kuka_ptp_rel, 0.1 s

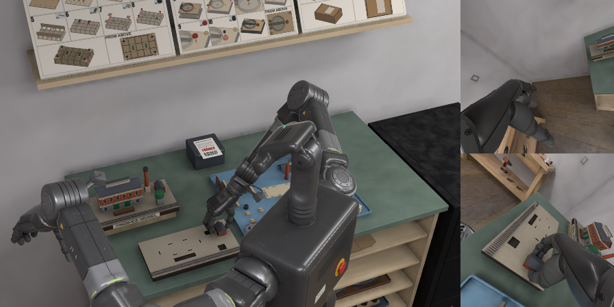R joints -66 132 17 108 31 9 51, 390 -249 42, 1 2 -100, 49 87 2, 34, tips 15 22 124, 23 71 125, 6 71 126, -9 40 58, -21 38 54. L joints 5 119 25 101 113 -76 22, 382 395 501, 0 0 -100, -100 0 0, 96, tips 15 12 123, 21 -106 124, 4 -106 125, -13 -107 122, -28 -104 102. Torso joints 392. Base. Camera -453 952 1454, 45 -66 -60, -82 -57 1

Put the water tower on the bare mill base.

R: GRIP(38.1)
